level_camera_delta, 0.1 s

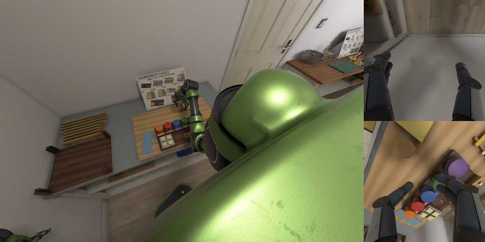R -6 715 629, 1 100 -1, 90 -1 -44, 46, tips 0 -32 146, 12 31 146, -12 31 147. L -639 787 -179, -14 99 2, 25 6 -97, 126, tips 0 75 145, 12 -74 147, -12 -74 147. Base. Head -45 55. Camera 871, 0 82 57, 100 0 0

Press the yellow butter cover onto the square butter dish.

R534495577501523500501t500500500i500500500m500500500 L500500500
